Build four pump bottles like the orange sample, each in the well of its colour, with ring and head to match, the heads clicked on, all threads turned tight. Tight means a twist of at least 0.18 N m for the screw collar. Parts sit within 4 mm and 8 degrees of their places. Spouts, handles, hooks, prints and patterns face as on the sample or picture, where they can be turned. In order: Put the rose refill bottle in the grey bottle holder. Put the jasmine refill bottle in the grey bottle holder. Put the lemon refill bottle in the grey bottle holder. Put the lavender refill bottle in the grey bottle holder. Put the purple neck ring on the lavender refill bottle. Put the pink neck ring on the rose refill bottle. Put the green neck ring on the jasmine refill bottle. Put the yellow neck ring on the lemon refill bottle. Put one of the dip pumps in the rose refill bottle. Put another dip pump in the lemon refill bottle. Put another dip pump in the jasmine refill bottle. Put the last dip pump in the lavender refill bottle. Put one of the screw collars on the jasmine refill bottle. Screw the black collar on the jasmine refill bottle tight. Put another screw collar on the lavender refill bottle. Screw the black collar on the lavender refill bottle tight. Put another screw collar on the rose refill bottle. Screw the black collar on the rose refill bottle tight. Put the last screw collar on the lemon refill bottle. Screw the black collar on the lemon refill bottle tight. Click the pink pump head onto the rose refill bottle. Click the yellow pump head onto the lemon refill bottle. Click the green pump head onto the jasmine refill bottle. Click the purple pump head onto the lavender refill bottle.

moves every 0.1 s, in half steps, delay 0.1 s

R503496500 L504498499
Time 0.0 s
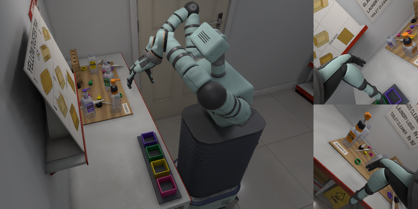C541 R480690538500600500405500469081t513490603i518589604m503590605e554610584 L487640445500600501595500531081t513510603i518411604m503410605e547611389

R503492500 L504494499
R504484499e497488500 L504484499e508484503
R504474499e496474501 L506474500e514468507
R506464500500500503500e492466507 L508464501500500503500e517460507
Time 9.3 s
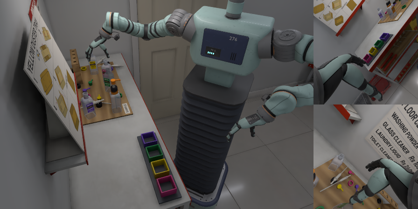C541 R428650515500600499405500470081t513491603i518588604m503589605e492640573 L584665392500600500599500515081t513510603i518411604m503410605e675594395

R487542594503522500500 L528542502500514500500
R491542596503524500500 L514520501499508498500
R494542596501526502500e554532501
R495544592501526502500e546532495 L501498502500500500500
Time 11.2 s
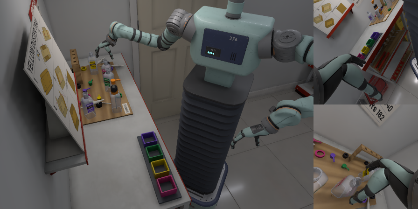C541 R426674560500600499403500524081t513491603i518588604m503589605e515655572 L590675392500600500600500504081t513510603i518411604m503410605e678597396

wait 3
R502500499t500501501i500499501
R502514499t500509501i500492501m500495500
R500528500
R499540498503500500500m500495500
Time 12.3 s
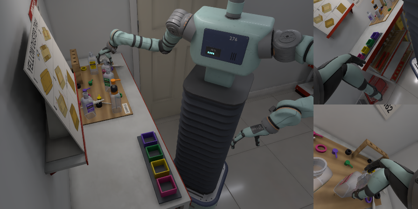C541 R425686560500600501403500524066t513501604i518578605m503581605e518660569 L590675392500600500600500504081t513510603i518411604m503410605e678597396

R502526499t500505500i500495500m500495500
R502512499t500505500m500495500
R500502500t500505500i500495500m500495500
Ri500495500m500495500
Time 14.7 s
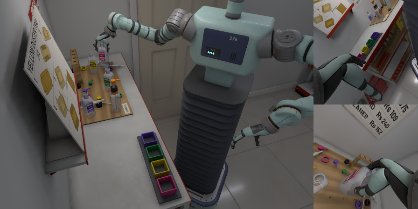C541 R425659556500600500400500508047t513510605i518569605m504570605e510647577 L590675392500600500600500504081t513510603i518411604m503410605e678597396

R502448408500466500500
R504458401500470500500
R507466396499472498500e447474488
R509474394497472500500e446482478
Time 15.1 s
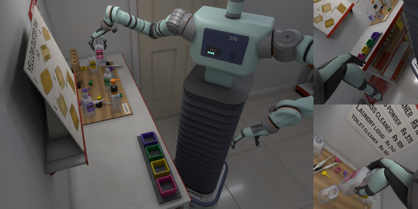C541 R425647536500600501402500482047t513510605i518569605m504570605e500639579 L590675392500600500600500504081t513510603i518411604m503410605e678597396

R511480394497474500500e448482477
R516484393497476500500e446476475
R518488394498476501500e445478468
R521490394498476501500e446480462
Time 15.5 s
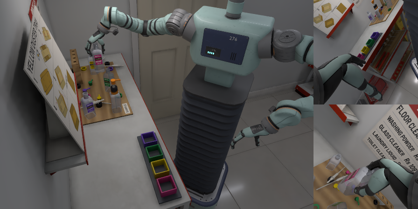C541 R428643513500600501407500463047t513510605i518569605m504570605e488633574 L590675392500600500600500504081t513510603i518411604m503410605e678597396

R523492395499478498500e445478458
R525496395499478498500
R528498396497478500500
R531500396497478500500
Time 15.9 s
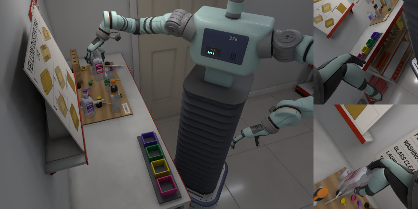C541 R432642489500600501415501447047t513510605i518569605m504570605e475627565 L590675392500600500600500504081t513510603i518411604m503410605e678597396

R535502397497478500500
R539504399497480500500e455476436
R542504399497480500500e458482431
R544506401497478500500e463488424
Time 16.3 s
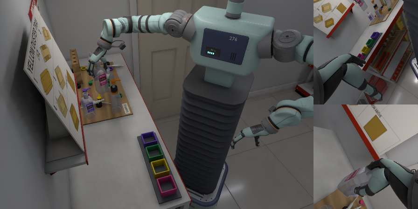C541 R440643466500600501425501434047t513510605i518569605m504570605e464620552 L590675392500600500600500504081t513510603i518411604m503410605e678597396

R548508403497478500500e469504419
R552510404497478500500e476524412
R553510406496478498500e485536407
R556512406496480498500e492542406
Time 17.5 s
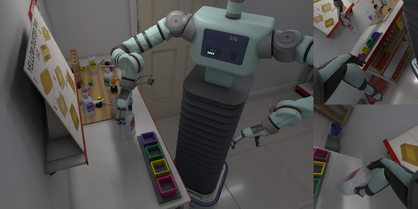C541 R476655406500600501465501406047t513510605i518569605m504570605e461635494 L590675392500600500600500504081t513510603i518411604m503410605e678597396

R576526426497476500500
R577528427497474500500
R580532430497472500500
R580536433497470500500
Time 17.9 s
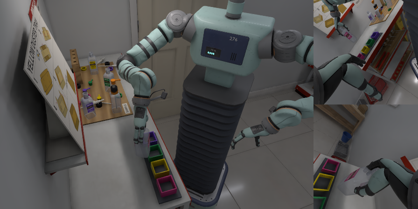C541 R492662389500600501483501402047t513510605i518569605m504570605e470639478 L590675392500600500600500504081t513510603i518411604m503410605e678597396

R576540439497468500500
R572542445497464500500
R560542456497464500500
R545540469497466500500
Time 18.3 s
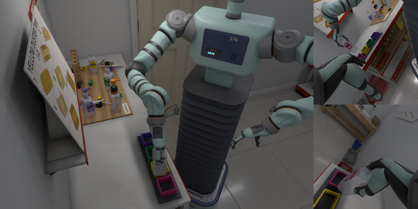C541 R508671375500600501507501400047t513510605i518569605m504570605e481641466 L590675392500600500600500504081t513510603i518411604m503410605e678597397

R527532482497472500500
R512522492497480500500
hold
R503500503
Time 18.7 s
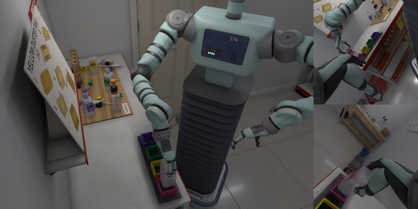C541 R514679370500600500528500404047t513510605i518569605m504570605e486642462 L591675392500600500600500504081t513510603i518411604m503410605e678597397

hold
hold
hold
R498496501500498500500
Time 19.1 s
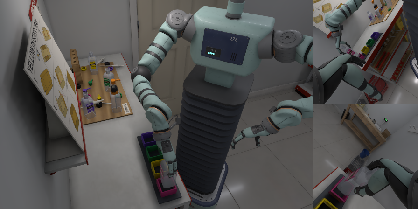C541 R515679370500600499529499404047t513510605i518569605m504570605e486642462 L590675392500600500600500504081t513510603i518411604m503410605e678597397

R498504504501498502500
R497516508501498504500
R495526507502498506500
R497528505
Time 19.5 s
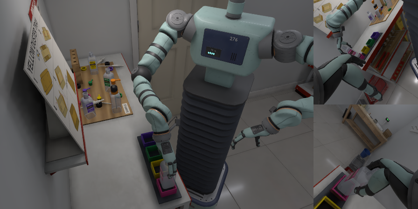C541 R514682370498600500530501405047t513510605i518569605m504570605e487642462 L590675392500600500600500504081t513510603i518411604m503410605e678597397

R498528504498500501500
R500528503
R500526503
R500520503
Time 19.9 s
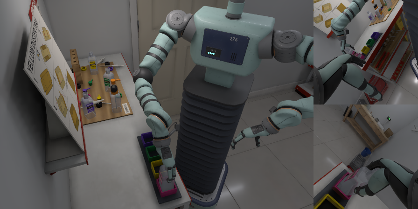C541 R514689370496600500530502405047t513510605i518569605m504570605e488645463 L590675392500600500600500504081t513510603i518411604m503410605e678597397

R498512504
R498504504
hold
R500496503
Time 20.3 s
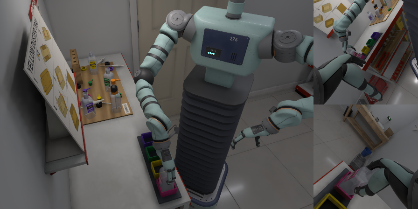C541 R514692371496600500530501405047t513510605i518569605m504570605e489646463 L590675392500600500600500504081t513510603i518411604m503410605e678597397

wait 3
R500496506
hold
R498496504
hold
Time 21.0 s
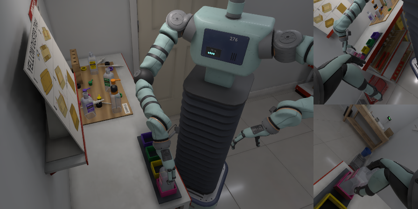C541 R514692371496600500530501405047t513510605i518569605m504570605e489646464 L590675392500600500600500504081t513510603i518411604m503410605e678597397

hold
Rt500508499i499495500m500497499
Rt500503500i500498500m500499500
Rt500499500i500501500m500501500
Rt500499500i500501500m500501500
Rt500498500i500502500m500502500
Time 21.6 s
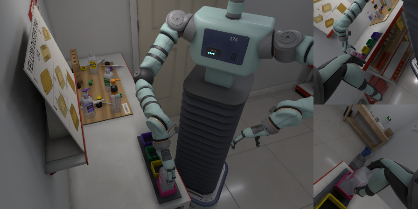C541 R514692371496600500530501405048t513509605i518570605m503570605e489646464 L590675392500600500600500504081t513510603i518411604m503410605e678597397

Rt500498500i500502500m500503500
Rt500496500i500504500m500504500
Rm500503500
Ri500502500
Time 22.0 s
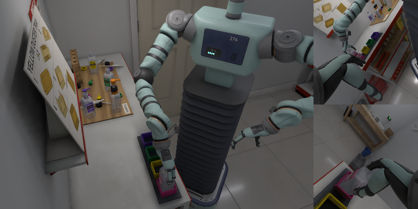C541 R514692371496600500530501405054t513507605i518573605m503573605e489646464 L590675392500600500600500504081t513510603i518411604m503410605e678597397

hold
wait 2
R498472504t500494500i500505500m500505500
R497444505500498500500t500489500i500511500m500511500
R493422514500492500500t500487499m500513500
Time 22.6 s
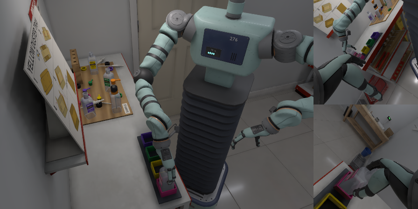C541 R514689371497600500530501405059t513504605i518575605m503576605e488645463 L590675392500600500600500504081t513510603i518411604m503410605e678597397

R488410526500486500500i500509499
R479414545502482499500
R467420563500480497500
R459432578500482497500
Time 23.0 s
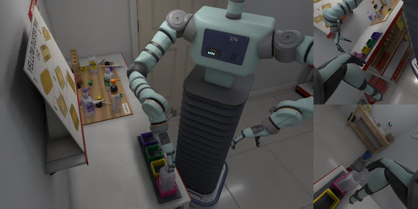C541 R511672376496600500539501408081t513491604i518588605m503588605e480640466 L591675392500600500600500504081t513510603i518411604m503410605e678597397

R457446588502484499500e445488562
R454458593502484499500
R453466595502484499500
R452474597503486500500
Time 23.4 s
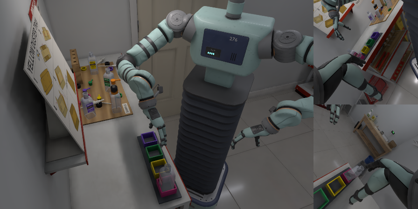C541 R502660394497600499550500414081t513491604i518588604m503588605e467636480 L590675392500600500600500504081t513510603i518411604m503410605e678597397

R451480599503486500500
R451484599502488499500
R451486599502488499500e476484598
R452490600503488497500e485484595
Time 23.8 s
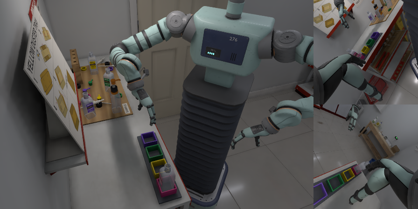C541 R492655416497600499559500419081t513491604i518588604m503588605e458632501 L590675392500600500600500504081t513510603i518411604m503410605e678597397

R452494600502488499500
R451498599503488500500
R451498599503488500500
R451500599502488499500e512472596
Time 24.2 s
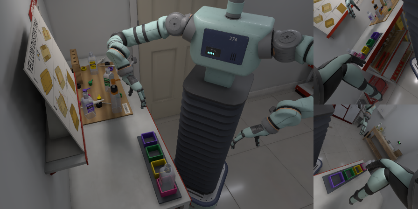C541 R481654437498600499566501425081t513491604i518588604m503588605e456627524 L590675392500600500600500504081t513510603i518411604m503410605e678597396

R454502599502488499500e519478592
R454502599503490500500e524480585
R451504599503490500500
R451506599503488500500
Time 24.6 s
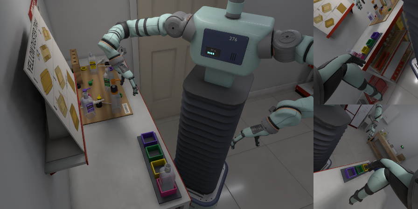C541 R471655459499600499572500431081t513491604i518588604m503588605e461623545 L590675392500600500600500504081t513510603i518411604m503410605e678597396

R454508599503488500500
R454510599503490500500
R451510599501488502500
R451512599501488502500
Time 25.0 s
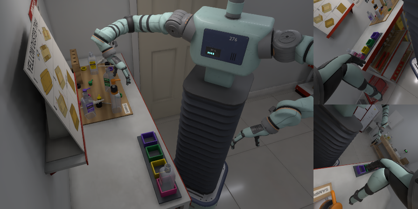C541 R460657480499600499578500437081t513491604i518588604m503588605e468621559 L590675392500600500600500504081t513510603i518411604m503410605e678597396

R452514597503488500500
R452514597503488500500
R452514597503486500500
R452518597503486500500
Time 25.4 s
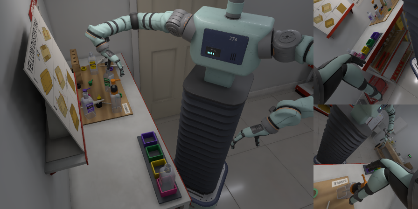C541 R450660502499600499583500444081t513491604i518588604m503588605e475620568 L590675392500600500600500504081t513510603i518411604m503410605e678597396

R454520596503486500500
R454522596503482500500
R455524595503480500500e497498497
R463524580503478500500e493498492
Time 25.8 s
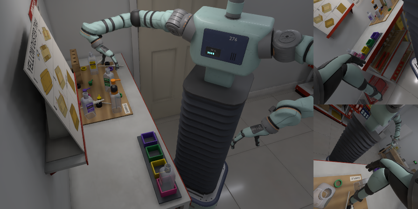C541 R439665523500600499589499455081t513491604i518588604m503588605e477618570 L590675392500600500600500504081t513510603i518411604m503410605e678597396

R473524558501478502500e489488491
R484526533501484502500
R495524512503492500500
R503514503 L503498500
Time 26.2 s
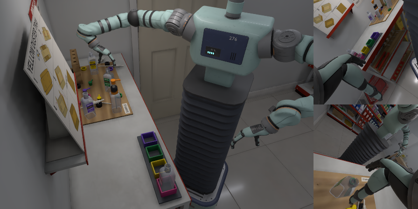C541 R433671536500600499595499469081t513491604i518588604m503588605e475617568 L590675392500600500600500504081t513510603i518411604m503410605e678597396

R503502500501500502500
hold
hold
hold
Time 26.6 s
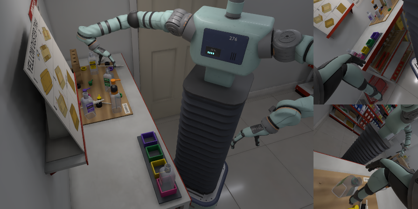C541 R433673537500600500595500470081t513491604i518588604m503588605e474619568 L590675392500600500600500504081t513510603i518411604m503410605e678597396

hold
R504496499
hold
R503498497
R502498499
hold
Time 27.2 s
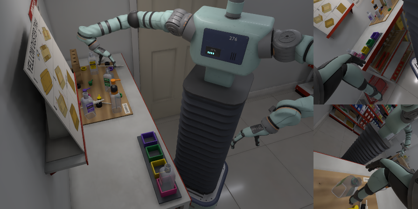C541 R433674536500600500595500470081t513491604i518588604m503588605e475619568 L590675392500600500600500504081t513510603i518411604m503410605e678597396

hold
R503520500500502500500t500508501i500495501m500495500
R504544499
R504558499498502501500i500495501m500495500
